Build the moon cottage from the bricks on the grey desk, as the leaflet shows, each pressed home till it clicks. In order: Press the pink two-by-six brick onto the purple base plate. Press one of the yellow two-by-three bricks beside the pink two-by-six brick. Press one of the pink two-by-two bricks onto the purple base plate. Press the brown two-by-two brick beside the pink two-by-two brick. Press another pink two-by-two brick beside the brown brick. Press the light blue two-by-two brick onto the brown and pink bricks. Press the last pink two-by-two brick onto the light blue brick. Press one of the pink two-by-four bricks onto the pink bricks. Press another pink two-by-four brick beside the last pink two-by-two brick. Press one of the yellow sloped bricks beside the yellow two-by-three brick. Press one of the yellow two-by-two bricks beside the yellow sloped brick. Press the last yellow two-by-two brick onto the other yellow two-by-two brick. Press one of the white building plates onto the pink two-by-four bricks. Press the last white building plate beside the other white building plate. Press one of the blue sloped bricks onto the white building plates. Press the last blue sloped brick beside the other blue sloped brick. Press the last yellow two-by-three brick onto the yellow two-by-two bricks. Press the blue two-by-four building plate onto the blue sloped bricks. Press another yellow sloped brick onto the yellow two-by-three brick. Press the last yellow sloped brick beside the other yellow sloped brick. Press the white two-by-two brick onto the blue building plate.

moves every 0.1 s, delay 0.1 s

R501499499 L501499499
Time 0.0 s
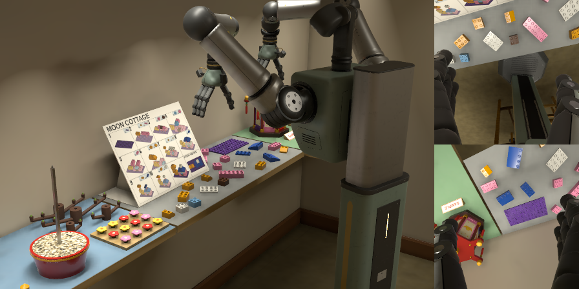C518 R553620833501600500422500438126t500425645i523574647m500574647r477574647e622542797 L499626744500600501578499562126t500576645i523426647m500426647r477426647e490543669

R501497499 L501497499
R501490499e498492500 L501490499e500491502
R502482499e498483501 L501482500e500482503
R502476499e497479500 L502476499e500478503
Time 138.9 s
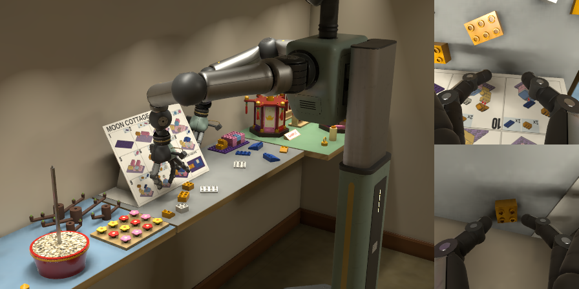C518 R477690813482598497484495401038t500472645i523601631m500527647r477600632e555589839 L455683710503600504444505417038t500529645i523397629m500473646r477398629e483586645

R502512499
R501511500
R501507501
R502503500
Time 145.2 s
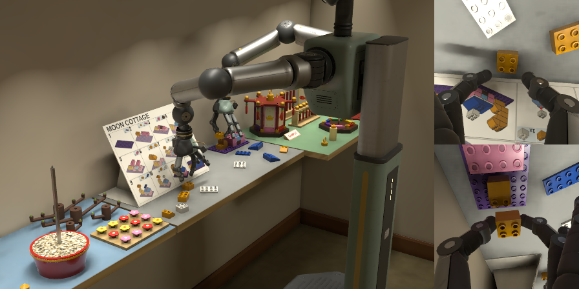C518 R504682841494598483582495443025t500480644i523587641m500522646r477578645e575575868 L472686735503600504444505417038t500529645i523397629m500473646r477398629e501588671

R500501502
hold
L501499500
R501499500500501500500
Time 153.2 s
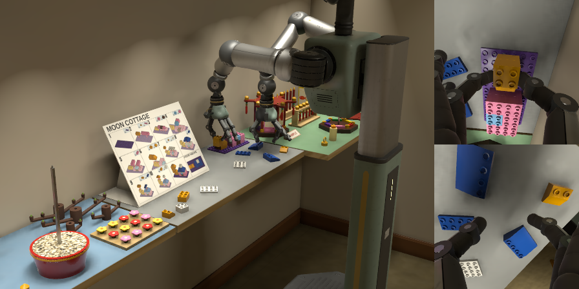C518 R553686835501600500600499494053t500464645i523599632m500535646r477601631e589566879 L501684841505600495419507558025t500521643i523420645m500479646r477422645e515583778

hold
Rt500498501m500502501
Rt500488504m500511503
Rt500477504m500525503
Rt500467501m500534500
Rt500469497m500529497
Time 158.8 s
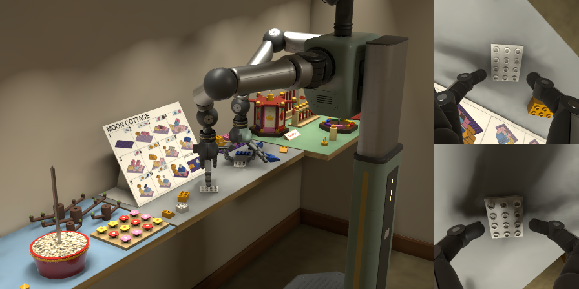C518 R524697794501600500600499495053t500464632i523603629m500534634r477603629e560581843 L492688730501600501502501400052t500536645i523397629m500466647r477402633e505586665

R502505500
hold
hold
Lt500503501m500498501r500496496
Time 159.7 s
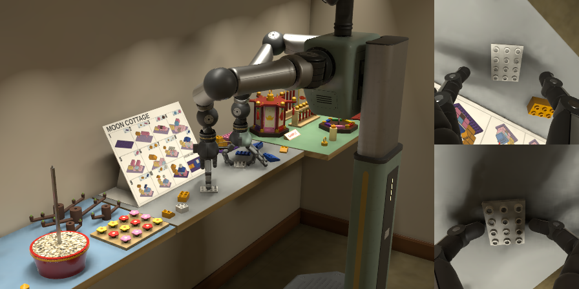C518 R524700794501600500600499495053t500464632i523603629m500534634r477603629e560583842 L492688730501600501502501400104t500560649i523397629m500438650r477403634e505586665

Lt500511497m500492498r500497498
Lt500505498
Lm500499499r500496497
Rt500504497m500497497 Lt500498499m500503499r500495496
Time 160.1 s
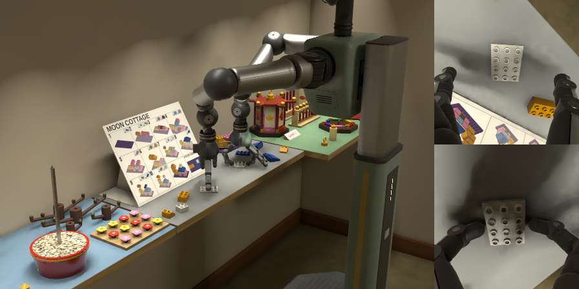C518 R524700794501600500600499495053t500464632i523603629m500534634r477603629e560583842 L492688730501600501502501400126t500574646i523397629m500426647r477401633e505586665

Rt500507497m500493497 Lt500494499m500507499
Rt500510497m500490497 Lt500491500m500509500
R501500500t500499501i500499501m500499500 Lt500490500m500510500
Rt500501498i500497503m500496498r500497502 Lt500490500m500511500
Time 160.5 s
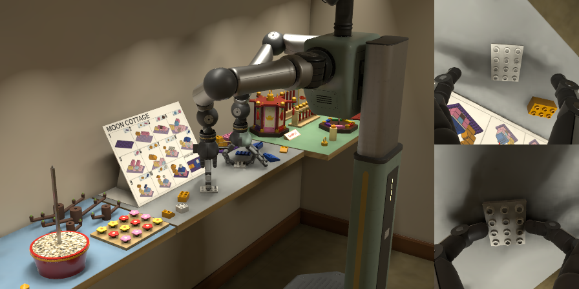C518 R524700794501600500600499495041t500470630i523603629m500528631r477603629e560583842 L492688730501600501502501400116t500568645i523397629m500434647r477398629e505586665

Ri500494505r500494505 Lt500492500m500511500
Rt500503498r500494505 Lt500494499m500512500
Rt500505499m500494498 Lt500494499m500512500
Ri500496503m500494499r500495504 Lt500494499m500512498
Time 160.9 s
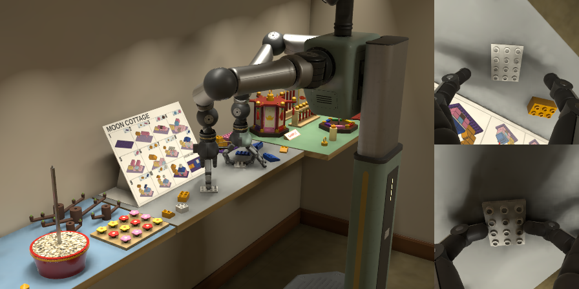C518 R524701794501600500600499495041t500469629i523597633m500527630r477598633e560583842 L492688730501600501502501400094t500559645i523397629m500447647r477397629e505586665

Ri500495504r500495504 Lt500493500m500512494
Rt500505499i500495504m500493498r500495504 Lt500492500m500511489
Ri500495503m500492498r500495503 Lt500491500m500505493
Rt500506499i500497502 Lt500491497m500504493
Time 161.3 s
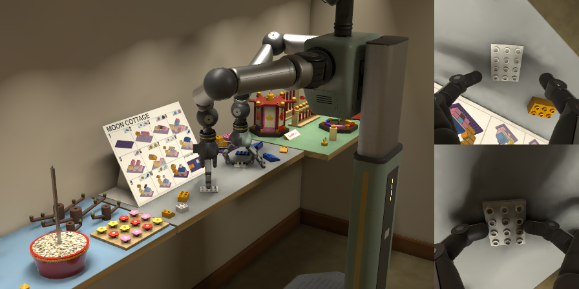C518 R524700794501600500600499495041t500470629i523594636m500528630r477594636e560583842 L492688730501600501502501400072t500552645i523397629m500463639r477397629e505586665

Rt500506498i500497502m500491497r500496503 Lt500490494m500502496
Rt500507498i500494504m500490497r500493504 Lt500490491
Lt500494493
Rt500508497i500494504m500488496r500494504 Lt500496493
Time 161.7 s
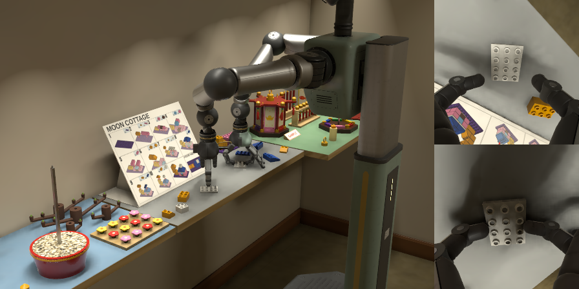C518 R525700794502600500600498495041t500470629i523592638m500528631r477591638e560583842 L492688730501600501502501400057t500540639i523397629m500466634r477397629e505586665

Ri500494504m500487495r500493504 Lt500498495
Lt500498500m500502500
Lt500498503i500503503m500507499r500502502
Lt500500499i500500501m500499500r500500499
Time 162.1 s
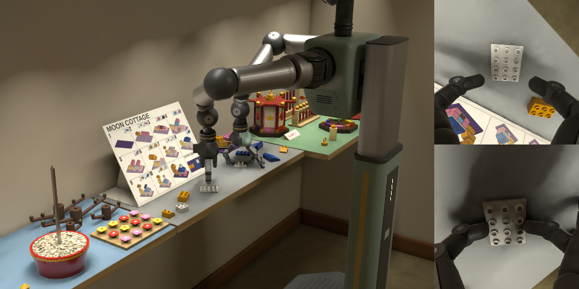C518 R525700794503600500600497495040t500470629i523590639m500528631r477590639e560583842 L492688730501600501502501400053t500536634i523397629m500466634r477397629e505586665

Ri500494503r500493504 Lm500498500
Li500499499r500500499
hold
Ri500493504 Li500498498r500498498
R500501501 Lr500498498
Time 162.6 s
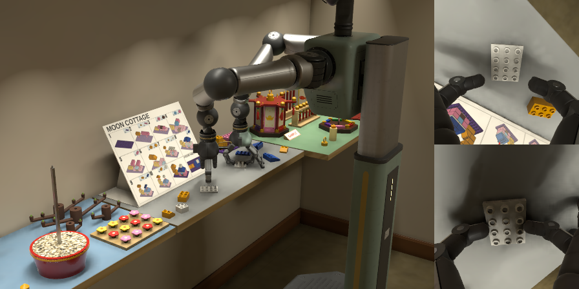C518 R525700794503600500600497495040t500470629i523589639m500528631r477589639e560583842 L492688730501600501502501400053t500536632i523399631m500466634r477402633e505586665

R500499501
R500495501
R500489504500504502500i500493504r500493504 Lr500495495
R501483509500511502500i500494503r500493504
R501480518500519501500
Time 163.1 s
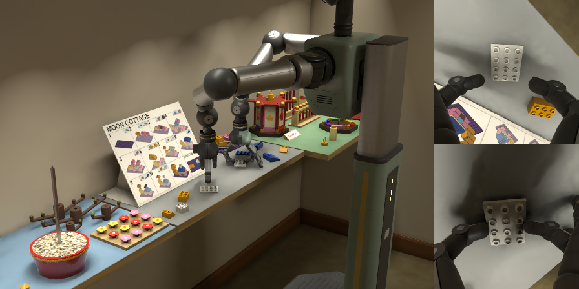C518 R524698794502600500600498493040t500470629i523583643m500528631r477583642e560581843 L492688730501600501502501400053t500536632i523399631m500466634r477403634e505586665

R500481530500525500500
R500484539500529500500i500497501r500498501
R500487544500531500500
R499488545499531500500e519496530
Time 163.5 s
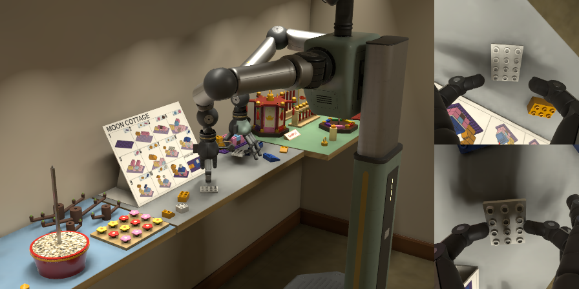C518 R524690806501600500591499458040t500470629i523579644m500528631r477579645e566578854 L492688730501600501502501400053t500536633i523399631m500466634r477402633e505586665

R500488544500530500500
R499488546500531500500
R499488545500531500500
R500488546500531500500t500508497m500489496
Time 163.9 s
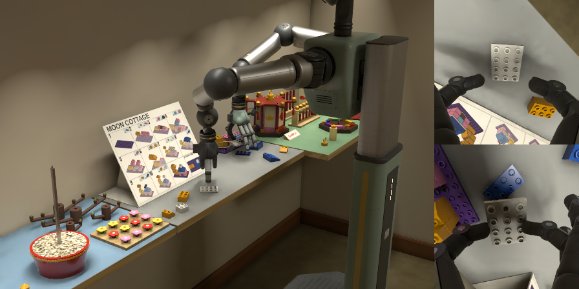C518 R523685826501600499562498421037t500471629i523577645m500525630r477578645e574577867 L492688730501600501502501400053t500536633i523399631m500466634r477402633e505586664

R500488546500530500500
R500489545500530500500
R499489544500530500500
R499493543500530500500e512501511
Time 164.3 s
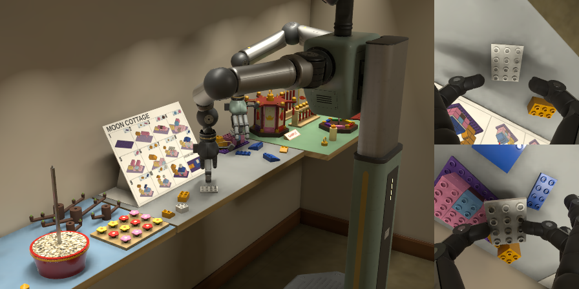C518 R522680847501600498519498402036t500471629i523577645m500525630r477578645e583577876 L492688730501600501502501400053t500536633i523399631m500466634r477402633e505586664

R500499542500530500500e509504508
R500507535501530500500e506509506 L501499500
R501515523500530501500e503515503
R500515512500527501500e501516502
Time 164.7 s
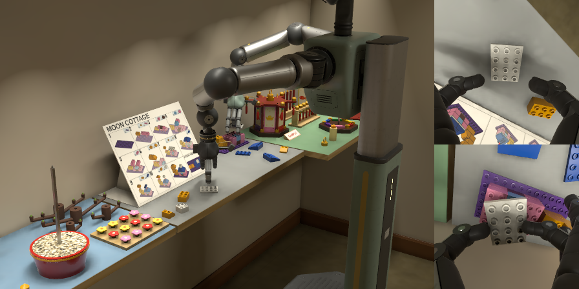C518 R521680864500600498473498404036t500471629i523577645m500525630r477578645e588579881 L492688730501600501502501400053t500536633i523399631m500466634r477402633e505586664

R501511505500521500500e499514501
R501506501500514500500e498508500
hold
hold
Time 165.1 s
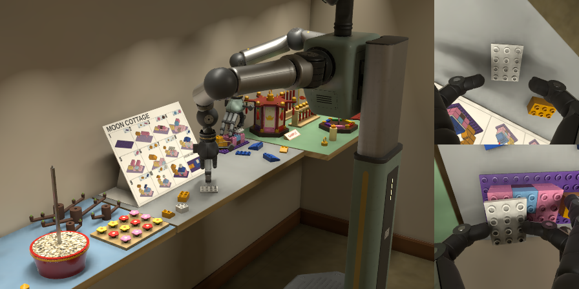C518 R521686868500600498443498418036t500471629i523577645m500525630r477578645e589584882 L492688730501600501502501400053t500536633i523399631m500466634r477402633e505586664

hold
R503504499497501501500 L502507502500499501500
R504507499495503501500 L503515503500498501500
R504507499496502501500 L503520502500499501500
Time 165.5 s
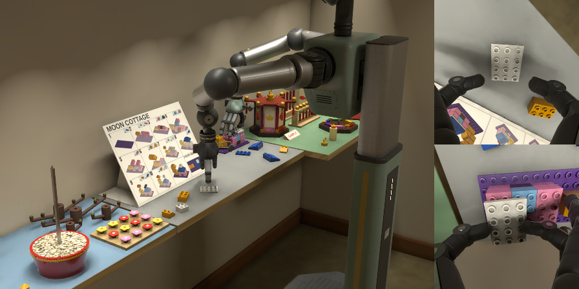C518 R521686867499600496442496419036t500471629i523577645m500525630r477578645e589585882 L492689730500600501503501400053t500536633i523399631m500466634r477402633e504587665

R502504499 L501519501
L501515499
R502503499 L501510499
L501505500
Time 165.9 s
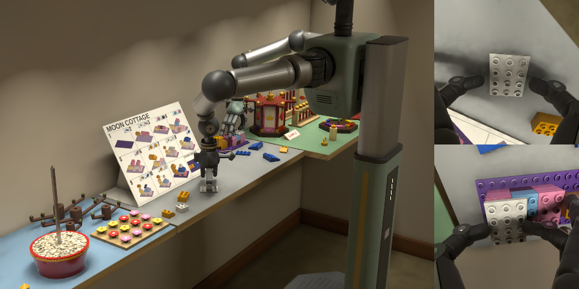C518 R522688867498600493440493420037t500471629i523577645m500525630r477578645e591586883 L493698731500600501504501400053t500536633i523399631m500466634r477402633e503590667

hold
hold
R502500499
R502498499
R502496499
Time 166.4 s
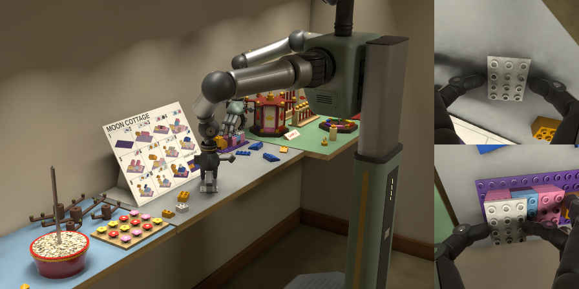C518 R522688867498600493440493420036t500471629i523577645m500525630r477578645e591586883 L493699731500600501504501400053t500536632i523399631m500466634r477402633e503590667

R502494499
hold
hold
hold
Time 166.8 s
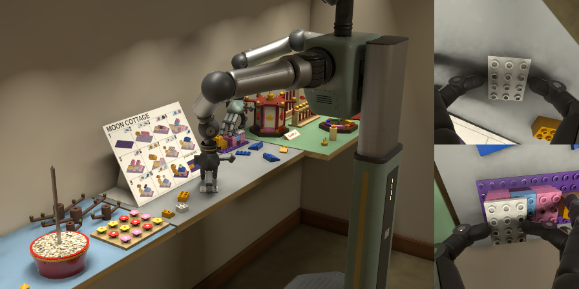C518 R522687867498600493440493420036t500471629i523577645m500525630r477578645e591586883 L493699731500600501504501400053t500536632i523399631m500466634r477402633e503590667

R501501500
R501503500
R501504501500500501500
R501503501
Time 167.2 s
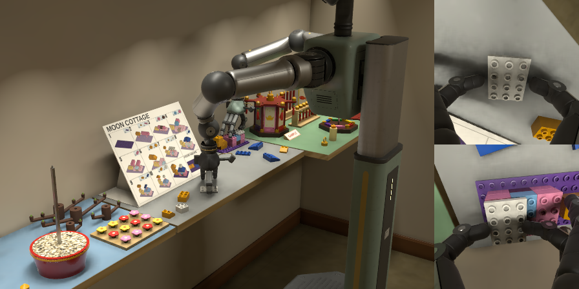C518 R522688867498600493440493420036t500471629i523577645m500525630r477578645e591586883 L493699731500600501504501400053t500536632i523399631m500466634r477402633e503590667

R502502500
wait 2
Rt500504499m500494498
R502500500t500500501m500499500
R501498500t500499500m500501500
R501496500
R501491500t500498500m500502500
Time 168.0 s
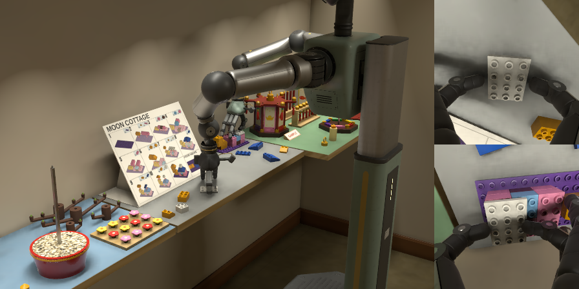C518 R522688867497600493440493420037t500471629i523577645m500525631r477578645e591586883 L493699731500600501504501400053t500536632i523399631m500466634r477402633e503590667

R502485500t500498500m500502500
R502484500t500495500i500512494m500506500r500512494
R502486501t500492505i500514492m500509505r500517490 Lt500499500
R504492504t500490509i500514492m500511509r500517489
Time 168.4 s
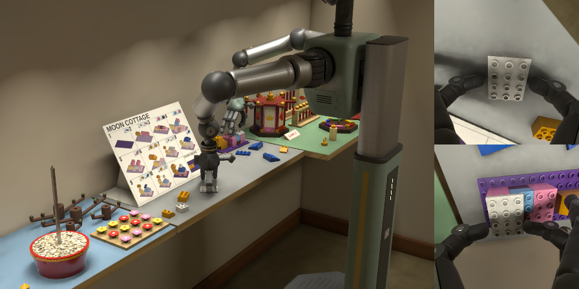C518 R522683867497600493440493420041t500469629i523579644m500528631r477580644e592584884 L493699731500600501504501400053t500536632i523399631m500466634r477402633e503590667

R508497509499499501500t500490513i500513491m500509512r500512491
R513501516t500492512i500510493m500509512r500509493
R517502520499500502500i500509494r500507495
R515503517i500506495m500503504
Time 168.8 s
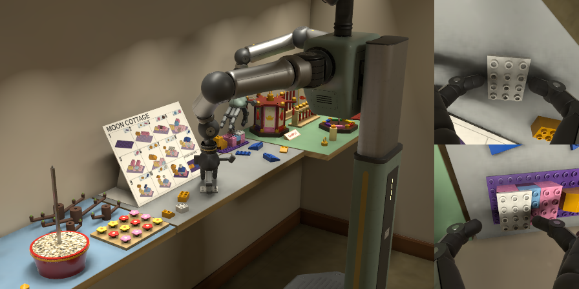C518 R525681871496600492441492420066t500458641i523596634m500541643r477598633e596583887 L493699731500600501504501400053t500536632i523399631m500466634r477402633e503590667

R510503511499500501500i500504497r500502498 Lt500501500
R504506504
R501509501
R501512500t500500499r500503497e495504498
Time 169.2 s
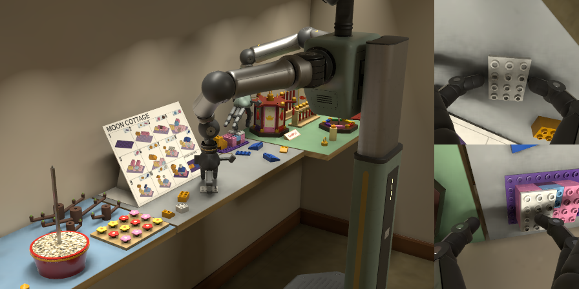C518 R529683876495599491441490420072t500455646i523603629m500544647r477601631e601584890 L493699731500600501504501400053t500536632i523399631m500466634r477402633e503590667

R502514500r500503497
R502519501 L500500501
R502522501t500499500
R503520502m500501504
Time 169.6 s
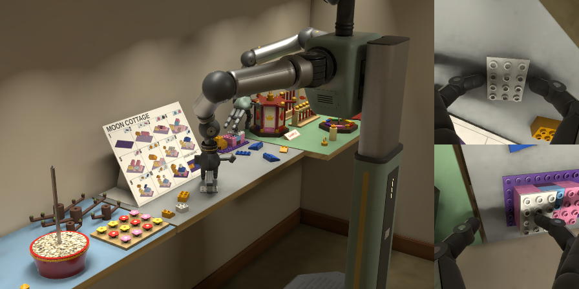C518 R528685876493599489442487420071t500455645i523603629m500544644r477601631e602585890 L493699731499600501504501400053t500536632i523399631m500466634r477402633e503590668

R503518502
R503510501m500501506
R503501501m500500507
R502497500
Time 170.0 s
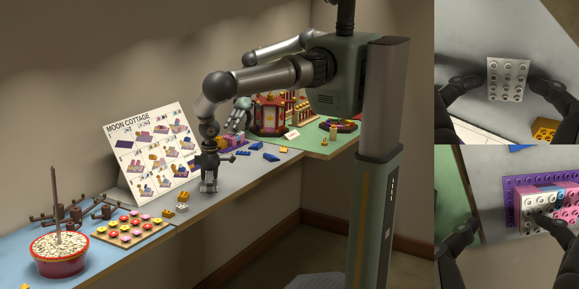C518 R528686876492599487442485420073t500454645i523603629m500545644r477600631e603586890 L493699731500600501504501400053t500536632i523399631m500466634r477402633e502590668

R501495499 Lt500500501
R501496499
hold
Rm500499498 Lt500500501
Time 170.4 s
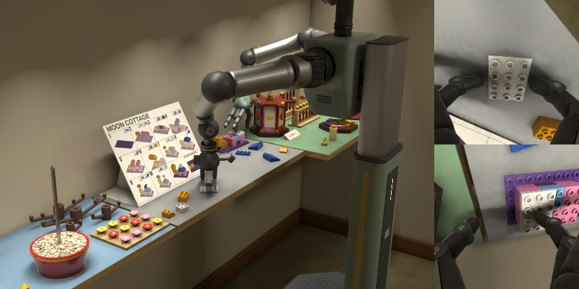C518 R528684876494599490441489420073t500454645i523603629m500545649r477600631e602584890 L493699731500600501504501400053t500536632i523399631m500466634r477402633e503590668

Rm500499497
hold
hold
R501496500
